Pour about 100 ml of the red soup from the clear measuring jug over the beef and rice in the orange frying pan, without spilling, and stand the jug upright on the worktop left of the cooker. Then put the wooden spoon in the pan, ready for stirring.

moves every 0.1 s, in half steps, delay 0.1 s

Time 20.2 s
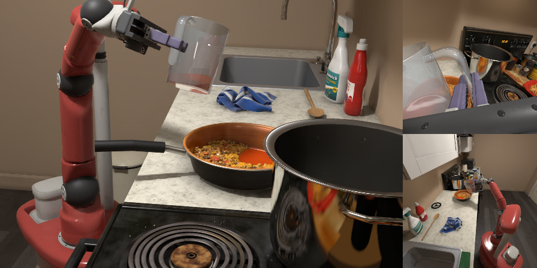C521 R494549486585519450459462417009e413591574

R514516610516480497500
R516516608516482497500
R515516607515482496500
R514516610515480496500
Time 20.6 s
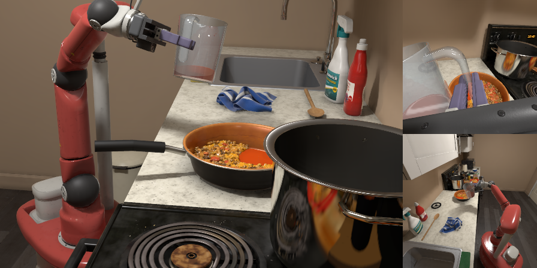C521 R498553510591521465471472408009e405591587

R513516608515480496500
R515516607516482497500
R515516607516482497500
R516516608515482496500
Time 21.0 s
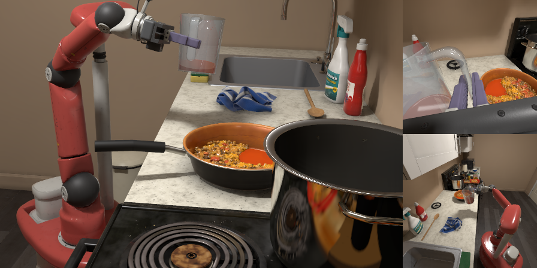C521 R502556534596522480484483403009e397593597

R515516607515482496500
R513516608514480499500
R513516608516480497500
R515516607515480496500
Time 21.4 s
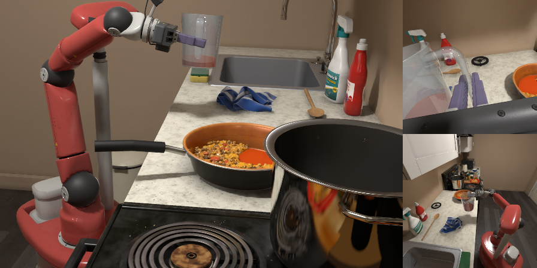C521 R506560558598521496497493400009e391595604

R515522604513482497500
R512530601513482497500
R513542595512484498500
R511552589507486499500
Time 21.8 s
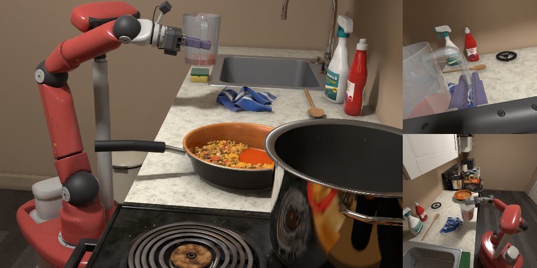C521 R509567581598518511511502401009e384598609

R512564581506488501500
R510574572504490499500
R509578565503490500500
R508576558501490502500
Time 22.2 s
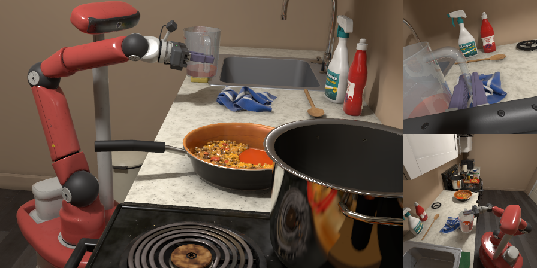C521 R512582599597517519519504402009e377601611

R507564543
R504552530503496500500
R500536516
R500522503
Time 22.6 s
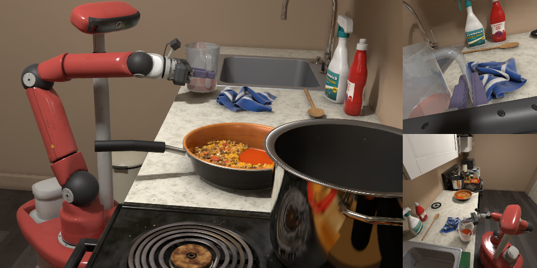C521 R513595608596517523523504403009e373602609

R500510497
hold
hold
hold
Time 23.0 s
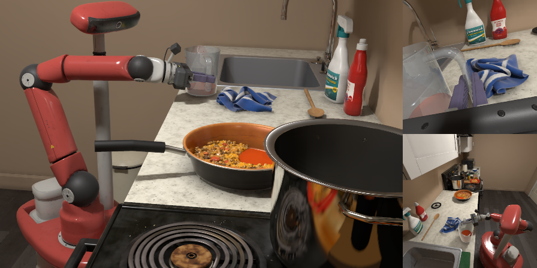C521 R513597608596517523523504403009e372602608

hold
hold
R501498494504500502500
hold
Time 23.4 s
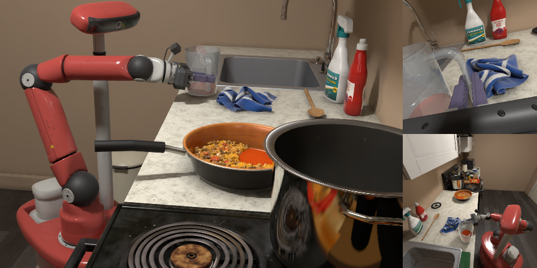C521 R513597608596517523523505403009e372602608

hold
R500498497
hold
R500498497500500500524
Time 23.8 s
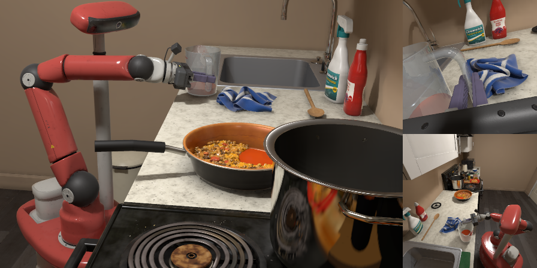C521 R514597608596518523523505403009e373602608

R499498498
hold
hold
R497500497
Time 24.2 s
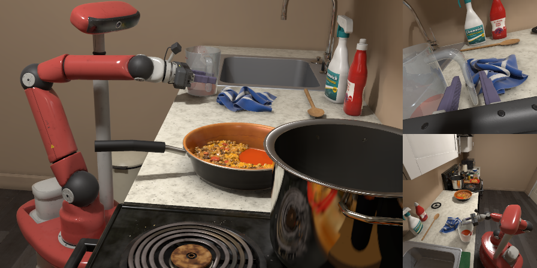C521 R514597608596518523523505403033e373602608

R485498494
R470494488
R449490475
R438488455498498501506
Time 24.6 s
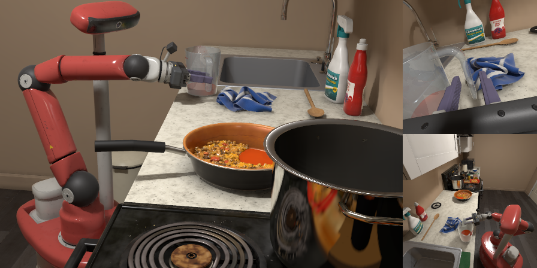C521 R509596606596517523523505403033e370603609

R458492429498496504500
R497502407498496507505
R531508402495494509500
R552508411495494509506
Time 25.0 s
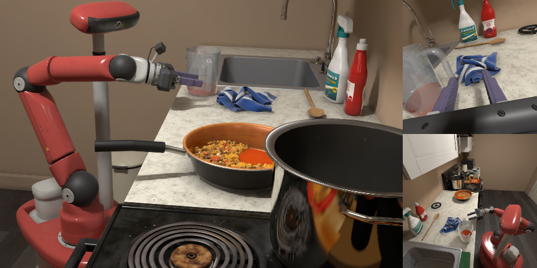C521 R503596590594521526525504403044e368604607

R574508448495494509500
R592508487495494509505
R601508513496496508500
R600506527498496507504
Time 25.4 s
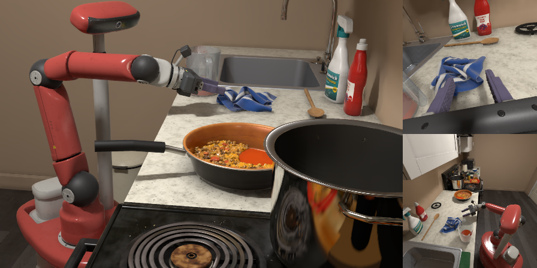C521 R521598582591529529530502405055e385595597

R598504531497496505500
R597504534497496505505
R597504534497496505500
R597504534497496505504
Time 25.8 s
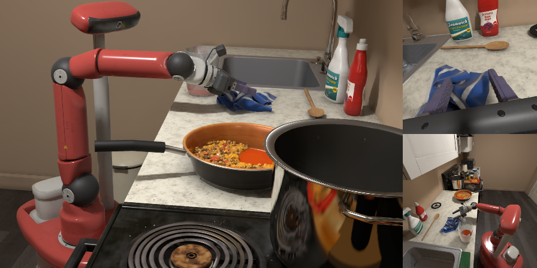C521 R543599589588535531533502406064e404591588

R599504536497496505500
R597502537497496505505
R597502537498494507500
R596504535498494507504
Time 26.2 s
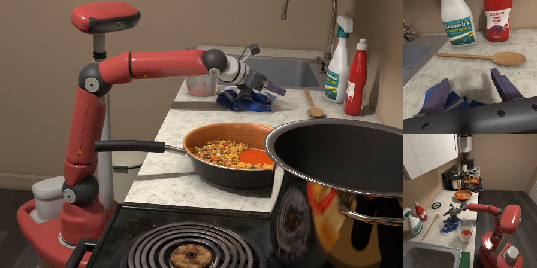C521 R565601597585541533536501407073e426593578

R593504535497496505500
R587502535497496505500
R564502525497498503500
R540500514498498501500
